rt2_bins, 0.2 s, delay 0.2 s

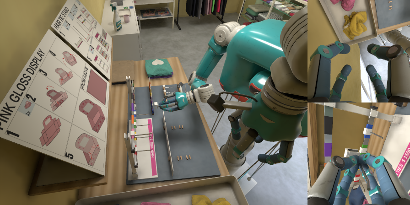R 408 -274 242, 77 -53 -36, 5 61 -79, 0, tips 0 -7 123, 7 0 123, 0 7 123, -7 0 123. L 503 141 551, 0 0 -100, 0 -100 0, 42, tips 0 28 123, 28 0 123, 0 -28 123, -28 0 123. Base. Camera 750 185 861, -37 -58 -72, -82 57 -3

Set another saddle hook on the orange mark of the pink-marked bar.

0 155 146 147 121 129 128 255 128 128 128 128 128 128 128 128 128 128 128 128 128 128 128 128 128 128 170 128 128 128 128 128 128 128 128 128 128 128 128 128 128 128
